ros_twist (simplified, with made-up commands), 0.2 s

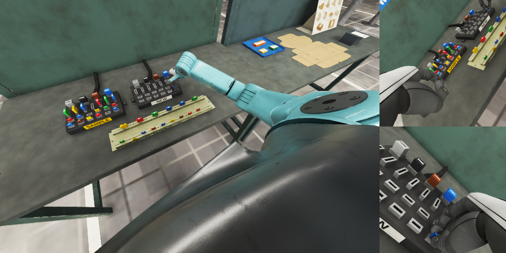R 606 -325 60, 8 -3 -100, 98 -19 8, 0, tips 15 40 124, 26 53 125, 6 54 124. L 364 303 238, 0 0 -100, -91 42 0, 0, tips 33 -78 95, 29 -110 121, 6 -40 64. Base. Camera 109 -42 528, 43 -33 -84, -61 -80 0

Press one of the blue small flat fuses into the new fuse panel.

right_twist: {linear: {x: -0.005, y: -0.002, z: -0.029}, angular: {x: 0.00, y: 0.00, z: 0.00}}
right_gripper: {position: 0.000}
right_thumb: {thumb_x: 0.000, thumb_y: 0.000, thumb_z: 0.000}
right_index: {index_x: 0.000, index_y: 0.000, index_z: 0.000}
right_middle: {middle_x: 0.000, middle_y: 0.000, middle_z: 0.000}
left_twist: {linear: {x: 0.000, y: 0.000, z: 0.000}, angular: {x: 0.00, y: 0.00, z: 0.00}}
left_gripper: {position: 0.000}
left_thumb: {thumb_x: 0.000, thumb_y: 0.000, thumb_z: 0.000}
left_index: {index_x: 0.000, index_y: 0.000, index_z: 0.000}
left_middle: {middle_x: 0.000, middle_y: 0.000, middle_z: 0.000}
cmd_vel: {linear: {x: 0.000, y: 0.000}, angular: {z: 0.00}}
